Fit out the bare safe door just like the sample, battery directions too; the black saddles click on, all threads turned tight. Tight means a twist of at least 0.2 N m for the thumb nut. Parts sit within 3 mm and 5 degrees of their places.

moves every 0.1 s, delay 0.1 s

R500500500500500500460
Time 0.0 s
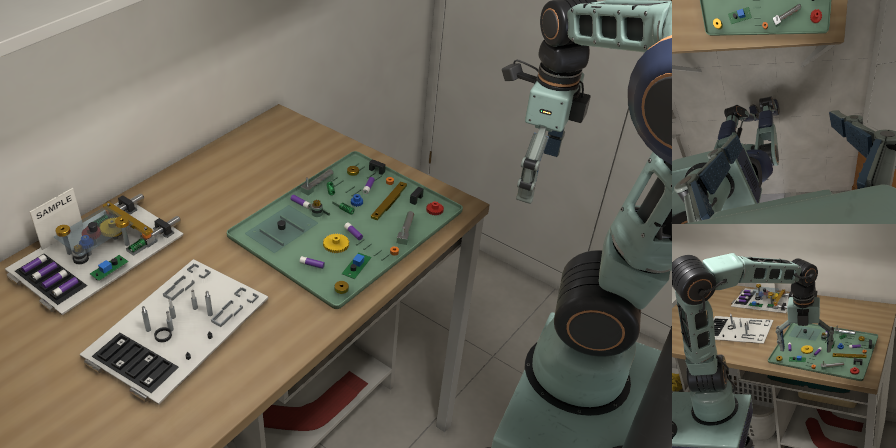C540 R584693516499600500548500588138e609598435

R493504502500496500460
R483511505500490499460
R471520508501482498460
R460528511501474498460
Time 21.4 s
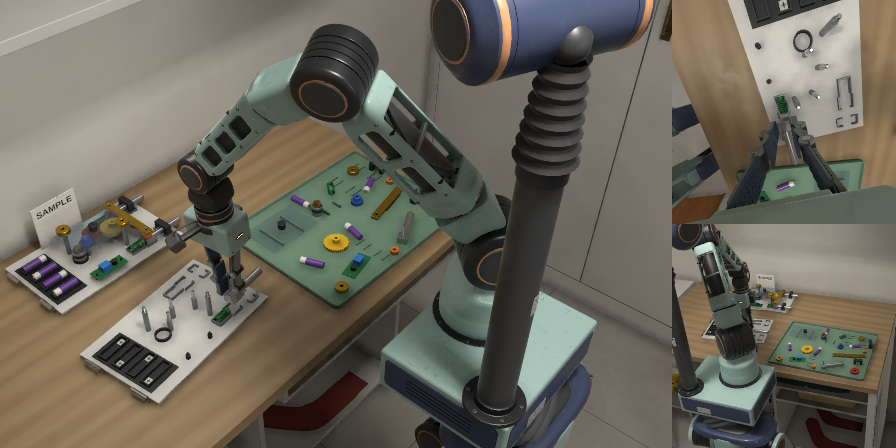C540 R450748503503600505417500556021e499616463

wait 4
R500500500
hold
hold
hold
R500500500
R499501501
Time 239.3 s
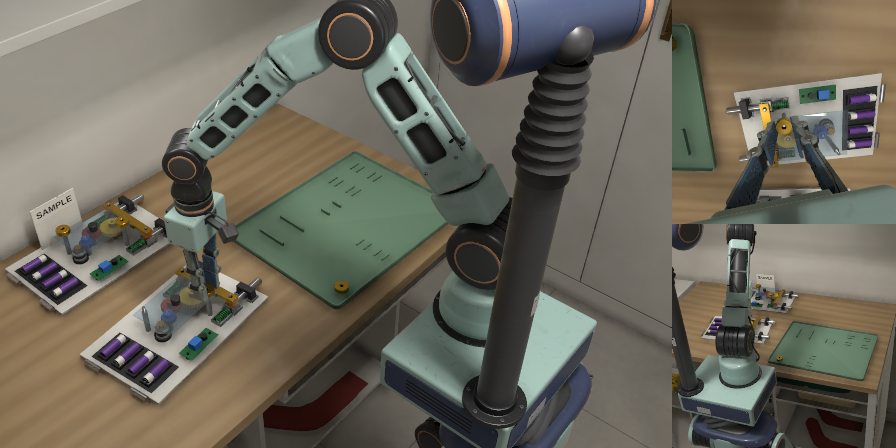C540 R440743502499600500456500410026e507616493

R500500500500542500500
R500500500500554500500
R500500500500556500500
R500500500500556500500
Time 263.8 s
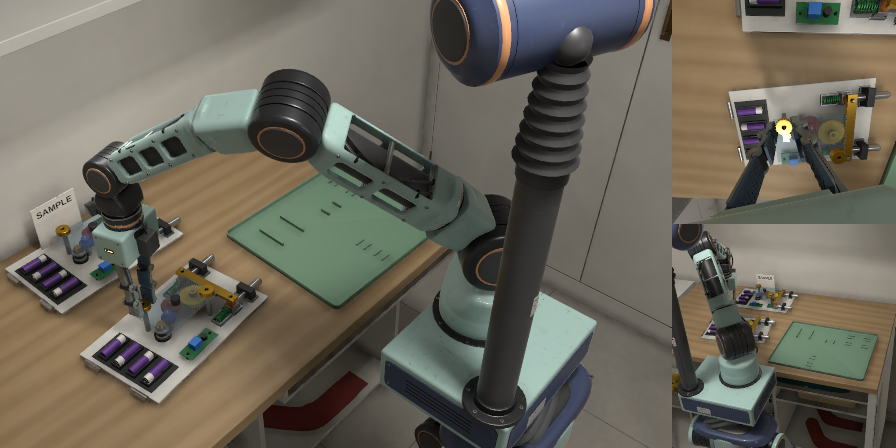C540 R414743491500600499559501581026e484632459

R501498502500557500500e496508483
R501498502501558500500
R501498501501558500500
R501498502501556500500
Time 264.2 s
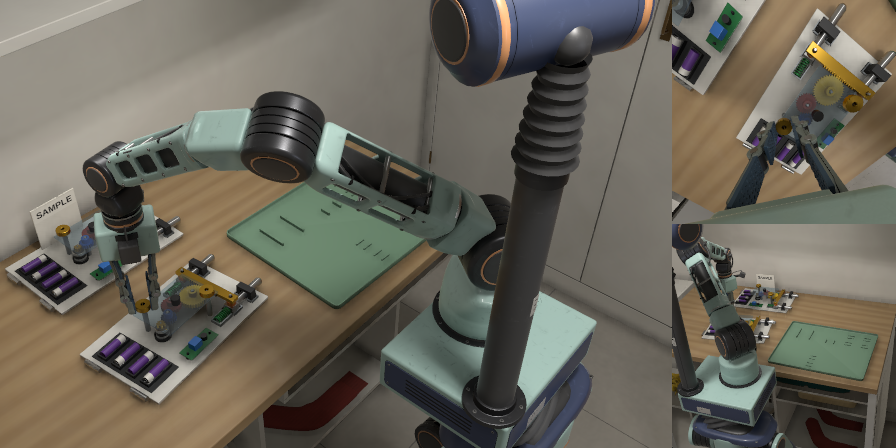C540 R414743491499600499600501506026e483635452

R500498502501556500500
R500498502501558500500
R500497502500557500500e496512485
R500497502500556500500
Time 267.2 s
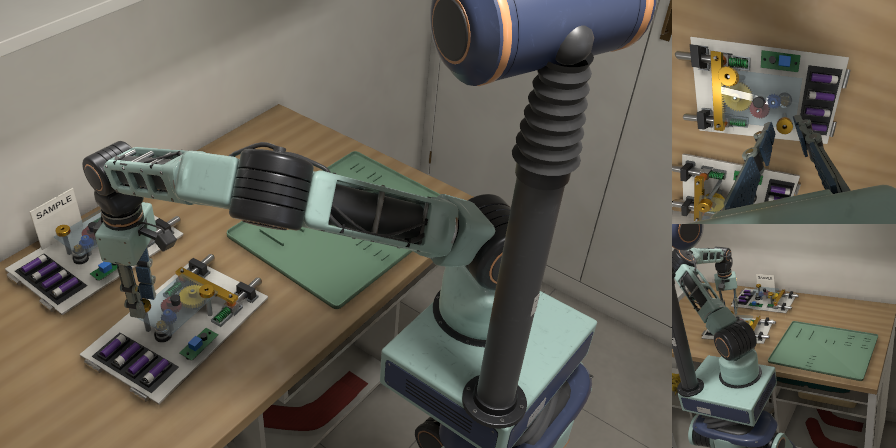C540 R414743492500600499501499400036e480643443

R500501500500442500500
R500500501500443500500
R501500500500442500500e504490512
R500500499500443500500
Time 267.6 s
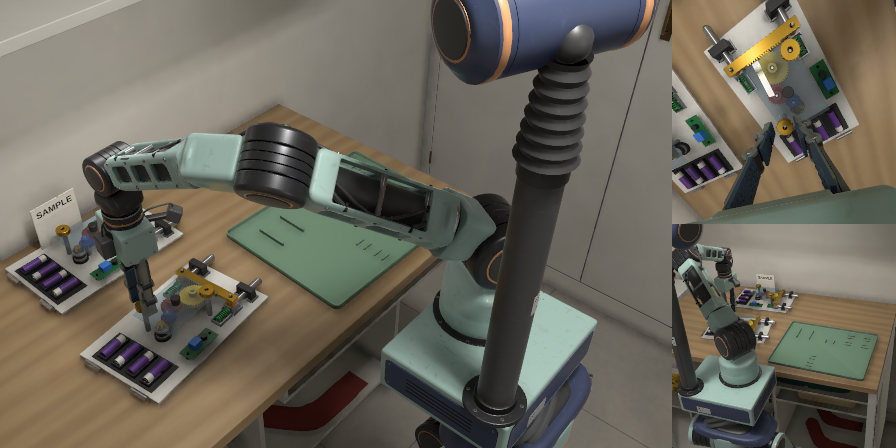C540 R414743492500600499578500438036e482638448

R500500500500444500500
R500499500500443500500
R500500500500442500500e503492514
R500501500500442499500
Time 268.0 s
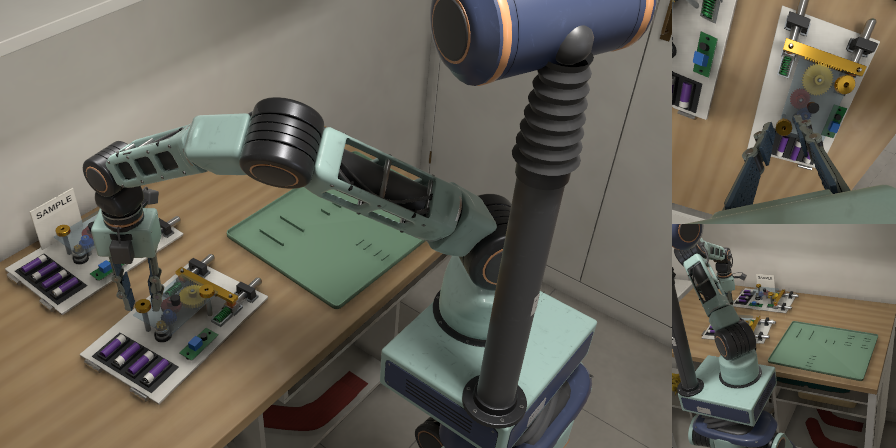C540 R414743492499600500598501519036e483634455

R499500500500443500500
R500500500500443500500
R501500500500444499500
R500500500500444499500e503496514
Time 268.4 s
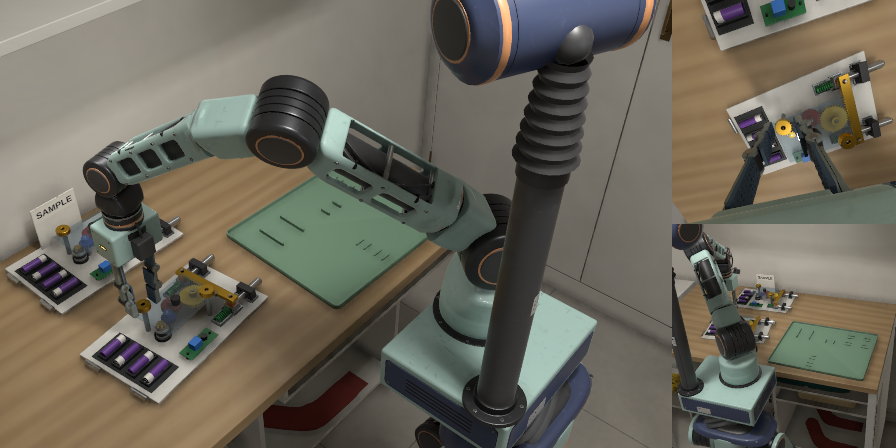C540 R414743492499600500548500588036e485631462

R500500500499442500500
R500500499499442500500
R500500500500443500500
R500501500500444500500e503498513
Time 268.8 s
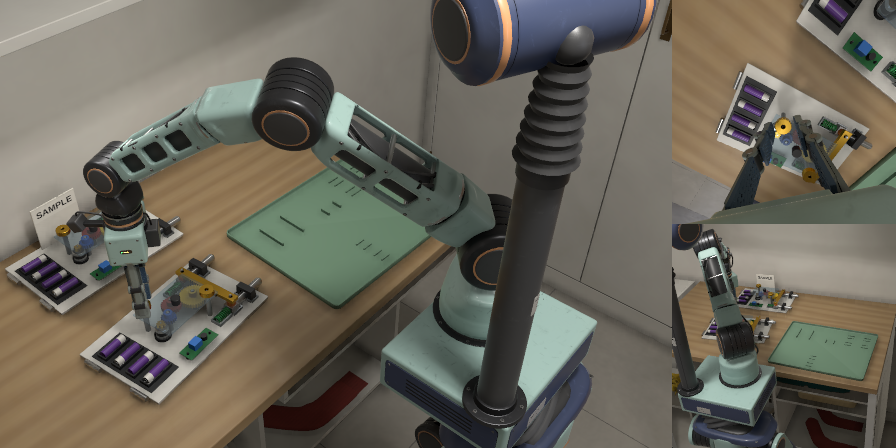C540 R414743492500600499463500593036e487629470

R500501500500443500500
R500500500500443500500
R500500500500443500500
R500500500500443500500
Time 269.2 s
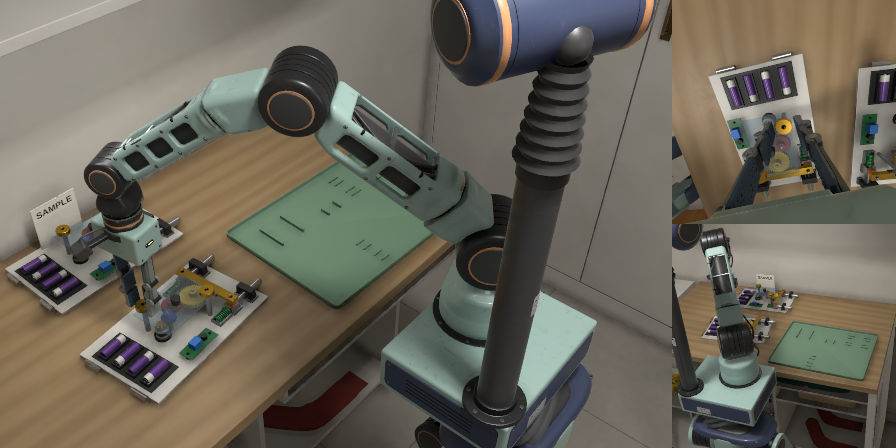C540 R414743492499600500405500531036e488628476

R500500500500443500500e502500514
R500500500500443500500
R500501499500444500500
R500501500500442500500
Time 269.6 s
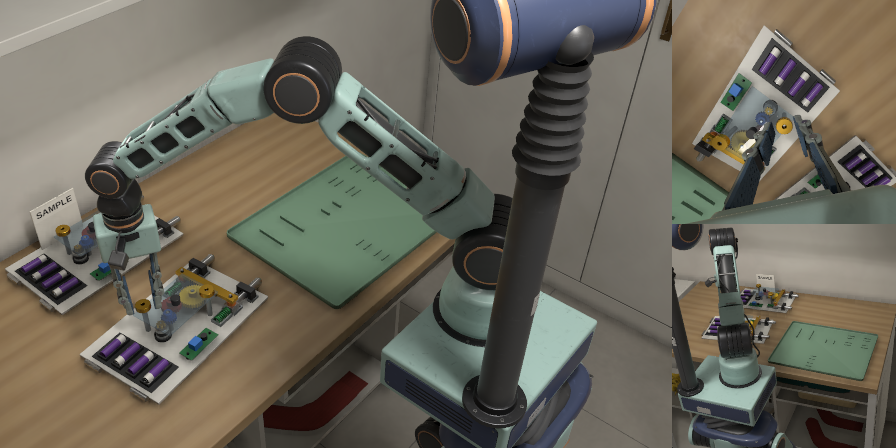C540 R414743492499600500415499448036e489628483

R500500500500444500500
R500500500500461500500
R500500499500484500500
hold
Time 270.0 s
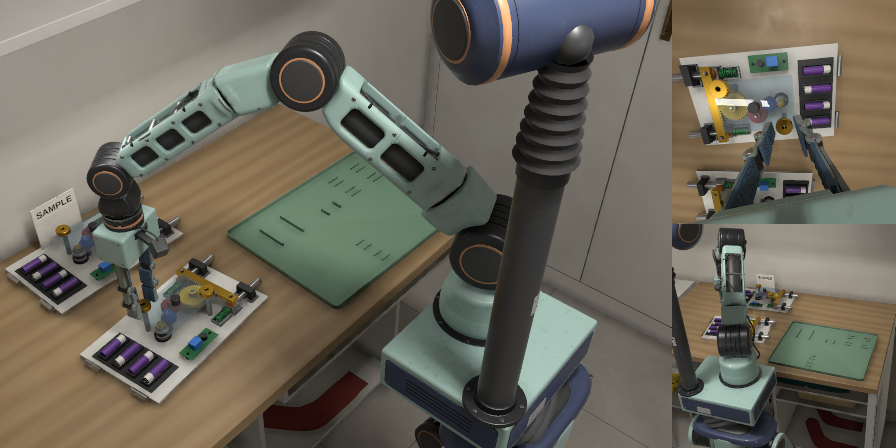C540 R414743492499600500467500406036e490629488

R500500500
R500500500500500500482
hold
hold
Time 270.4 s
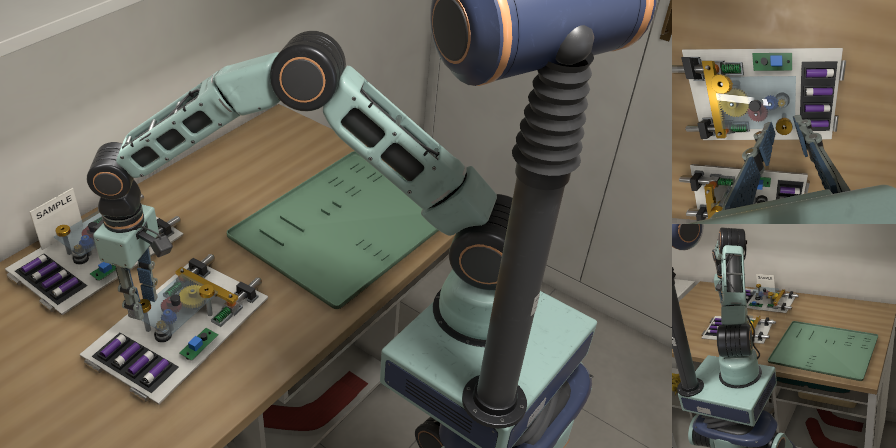C540 R414743492499600500468500405032e490629488

hold
hold
hold
R500500500499501500500
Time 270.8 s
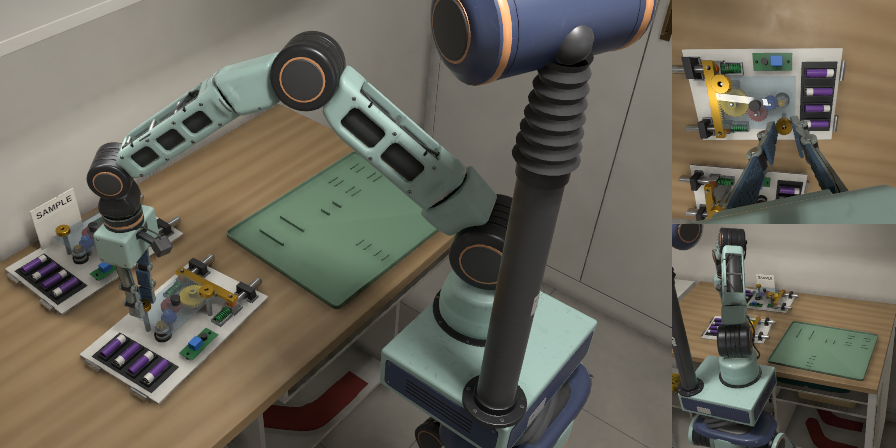C540 R414743492499600500468500405026e490629488

R500500500499518500500
R500500500500541500500e497498485
R500500500500554500500
R500500500500557500500
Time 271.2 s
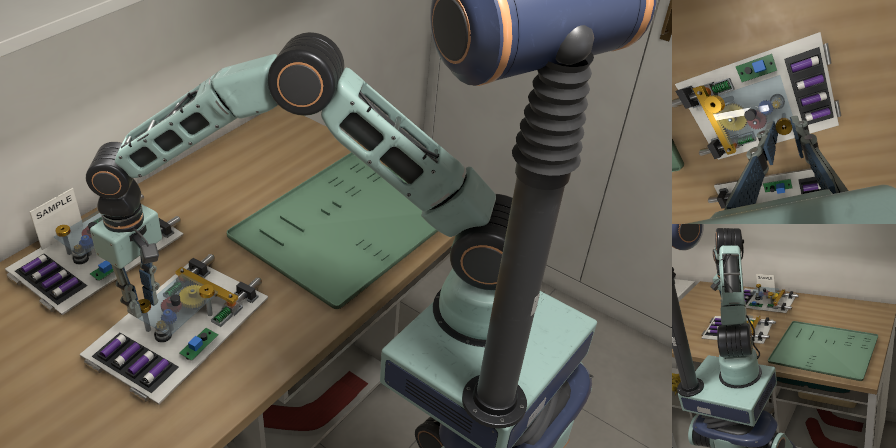C540 R414743492499600499425499434026e489629484

R500500501500558500500
R500500501500558500500
R500500501500558500500
R500500501500557500500e496500480
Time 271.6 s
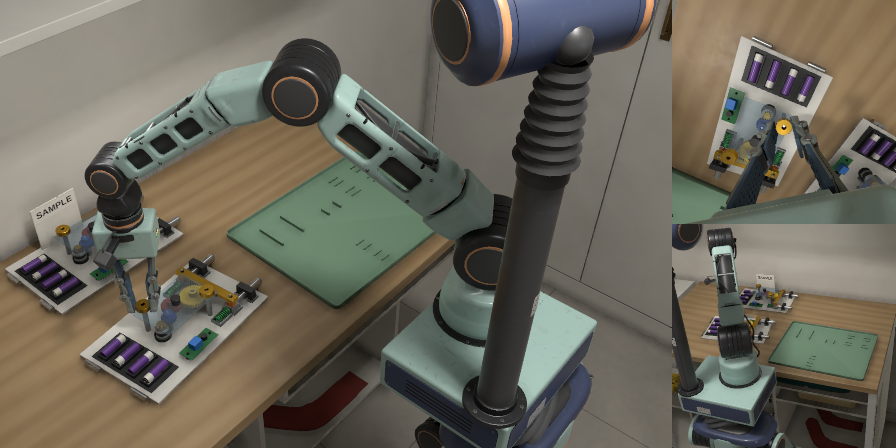C540 R414743492499600499401500515026e488628478

R500500501501557500500
R500499501501556499500
R500499501500557500500
R500499501500557500500
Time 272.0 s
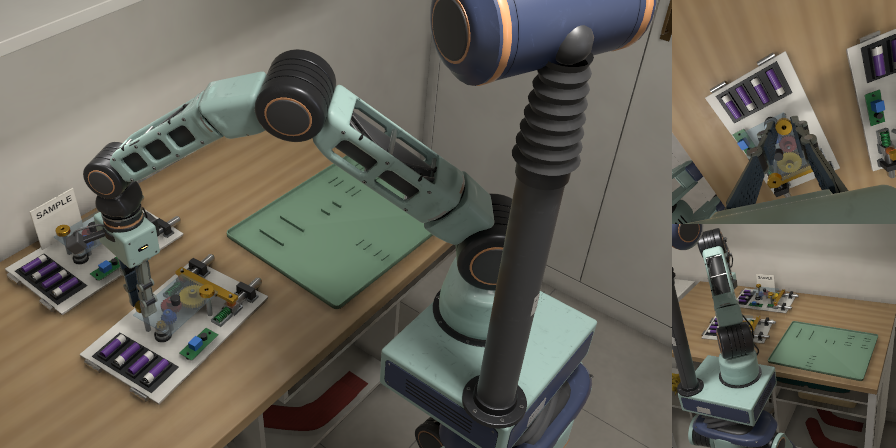C540 R414743491499600499447500585026e486629470

R500499501500558500500
R500499501500557500500
R500499501500557500500e496506481
R500499501500557500500
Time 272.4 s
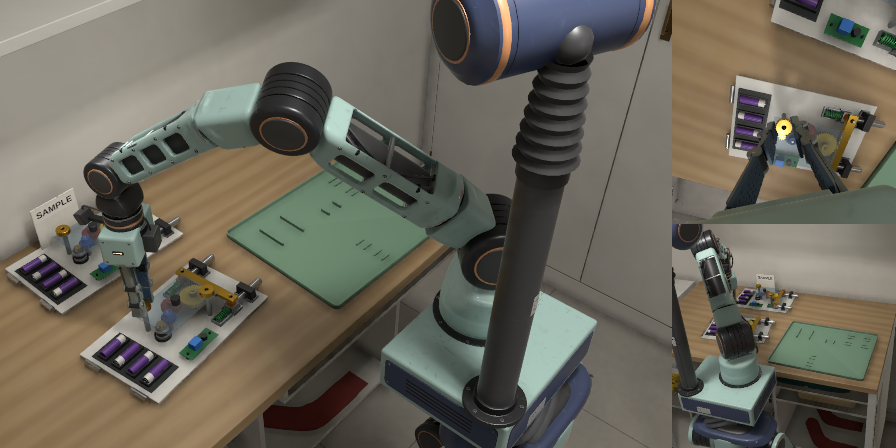C540 R414744491499600499531501595026e485631462

R500499501501558500500
R500498502501558500500
R500498502500558500500
R500498502500556500500
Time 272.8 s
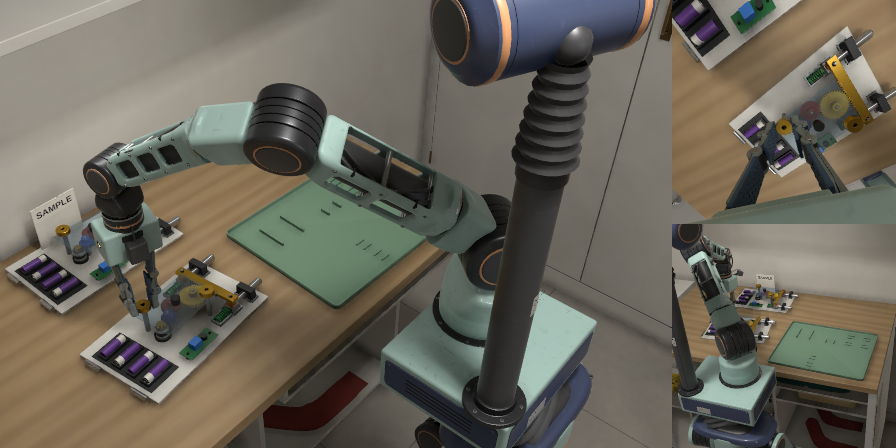C540 R414744491499600499593501536026e483633456

R500498502501557500500e496510482
R500498502501557500500
R500498502501557500500
R501498502501558500500
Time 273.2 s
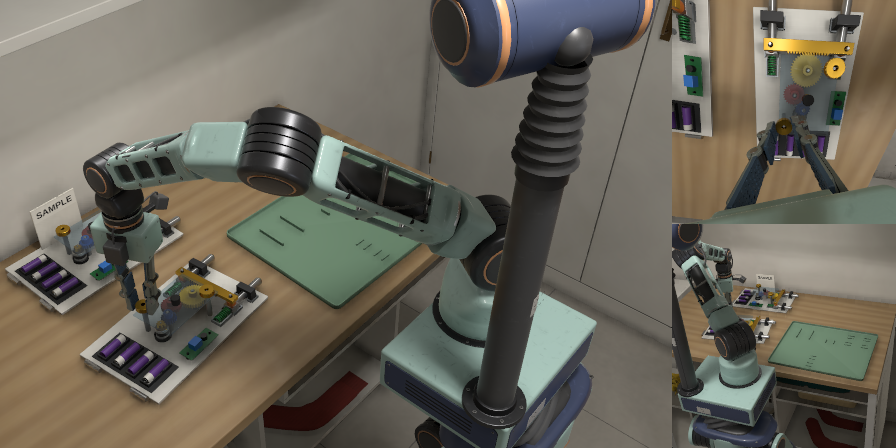C540 R414744491499600499587500451026e482638449

R501498502501557500500
R500497502500557500500e496512485
R500497502500557500500
R500497502501556500500
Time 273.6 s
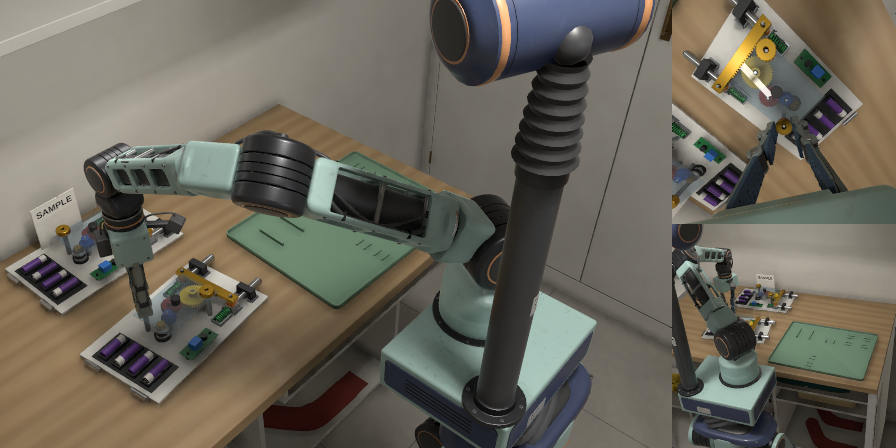C540 R414744491499600499519499402026e480643443

R500497502501557500500
R500497502501557500500
R500497502501541500500e498510491
R500497502501517500500
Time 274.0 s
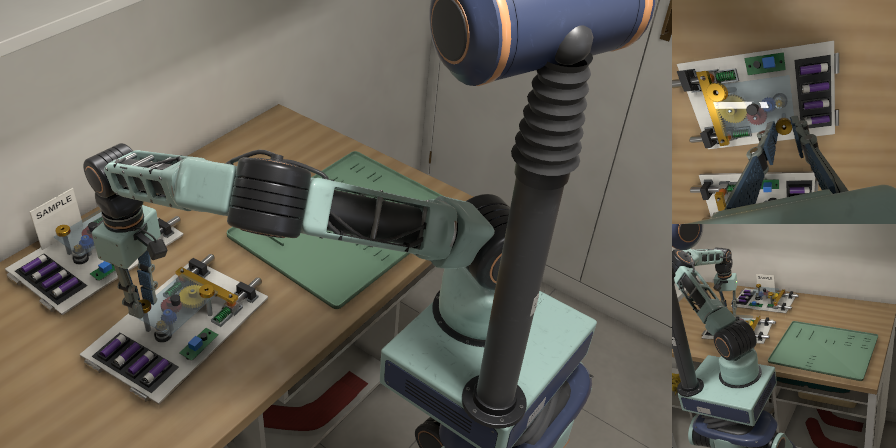C540 R414744491499600499446499416026e479647439

hold
hold
R500500500500500500500
hold
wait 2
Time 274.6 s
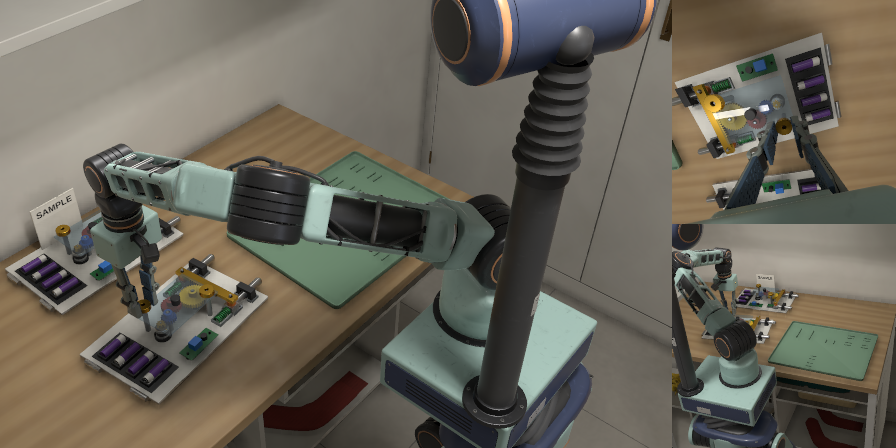C540 R414744491499600499443499418026e479648439

R500500500500499500510
R500500500500500500509
R501500500500500500500
R501500500
R500500500500496500500
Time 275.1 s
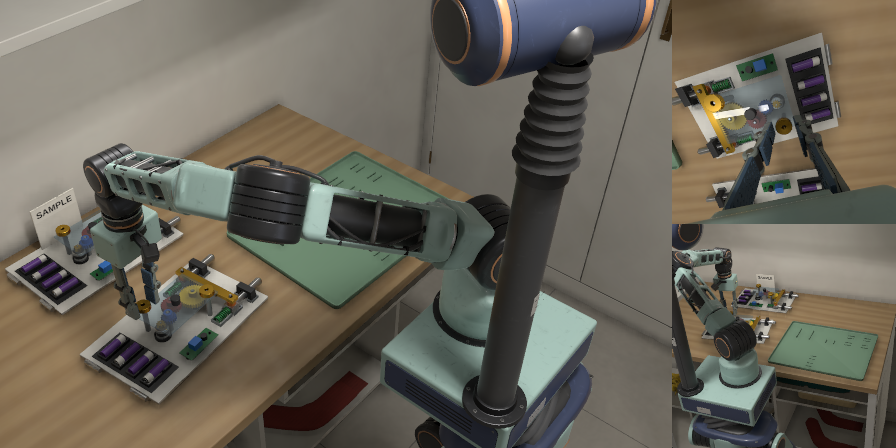C540 R414744491499600499443499418035e479647439

R500499501500475500500
R500498502500454500500
R500498501500445500500e503489509
R500499500501443500500
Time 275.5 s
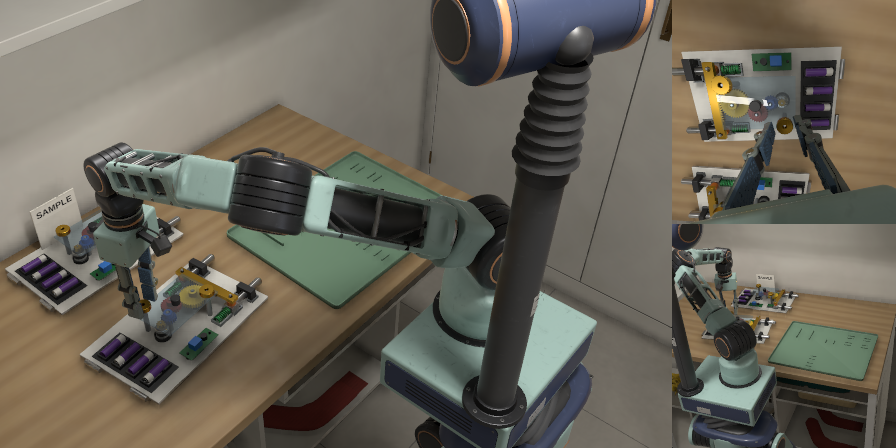C540 R414743492499600499487499401035e480644442

R500500499501443499500
R500500500500442499500
R500500500499442500500
R501501500500443500500e504490512
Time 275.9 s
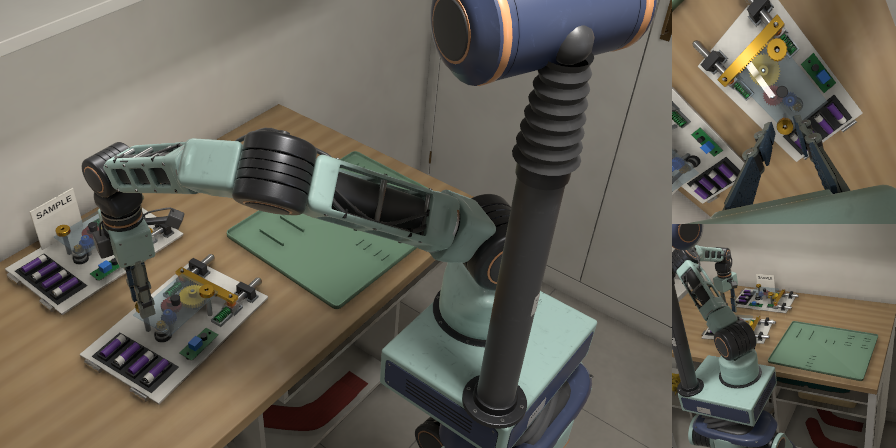C540 R414743492500600500568500427035e481638448

R501500500500444500500
R500500500500443500500
R500500501500444500500e503492513
R500500499500442499500
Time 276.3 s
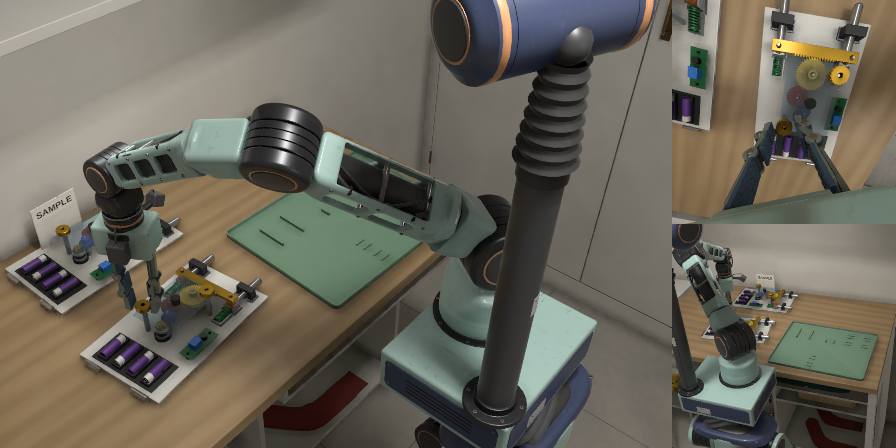C540 R414743492499600500600501505035e483634453

R500501499500443499500
R499500500500442500500
R500500500500443500500
R500500500500444500500e503495514
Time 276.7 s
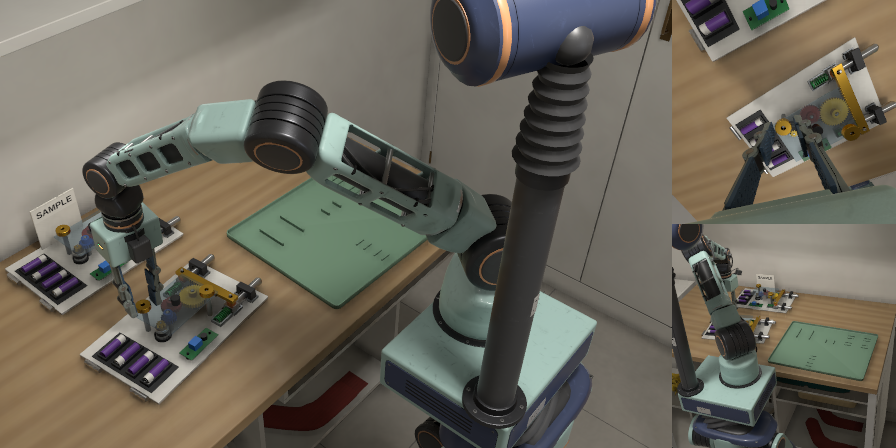C540 R414743492499600500560501580035e485631461

R500500500500444499500
R500500500500443499500
R500500500499443500500
R500500500499443500500
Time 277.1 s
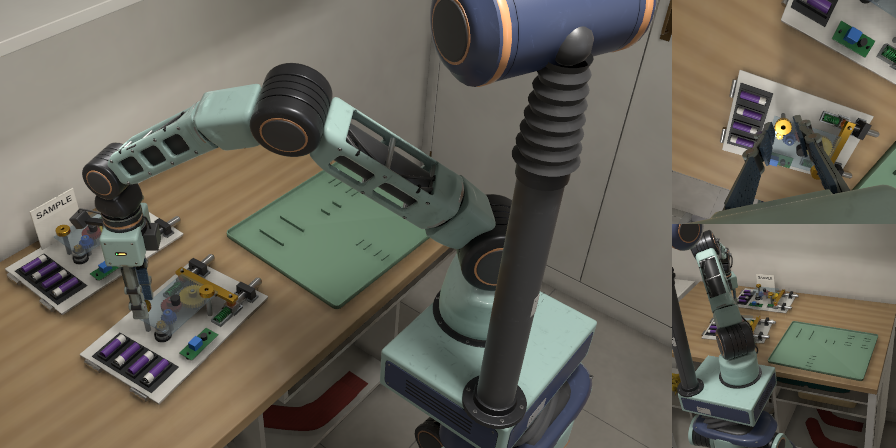C540 R414743492500600500478500598035e486629468

R500501500500443500500e503498514
R500501500500443500500
R501500499500443500500
R500500500500443500500
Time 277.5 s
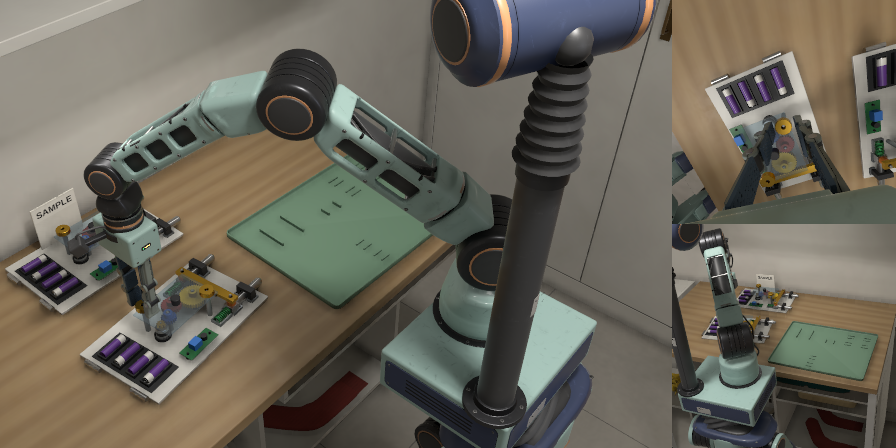C540 R414744492500600499411500546035e488628475

R500500500500443500500
R500500500500444500500e502500514
R500500500500444500500
R500501499500442500500
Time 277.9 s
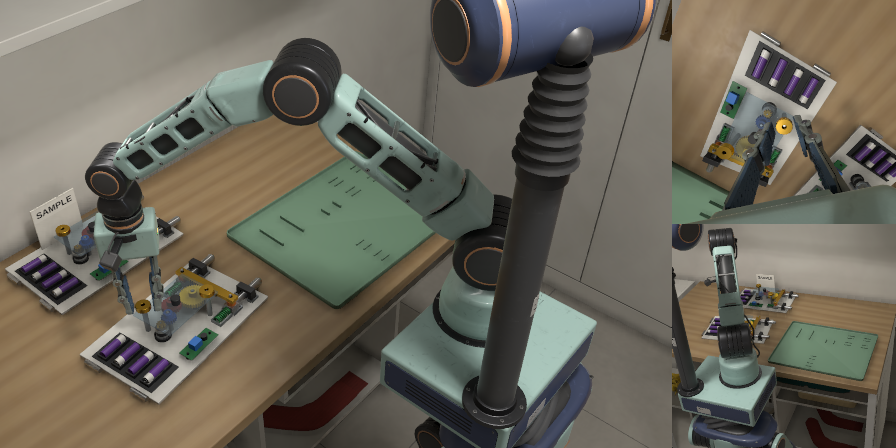C540 R414743492499600500407499462035e489628482

R500501500500442500500
R500500500500448500500
R500500500500468500500
R500500500500488500500
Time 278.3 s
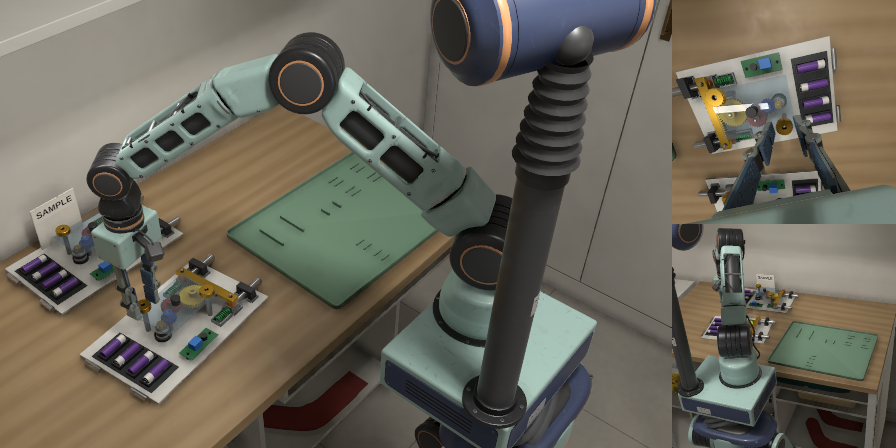C540 R414744492499600500463500407035e490629488

hold
hold
R500500500500501500482
hold
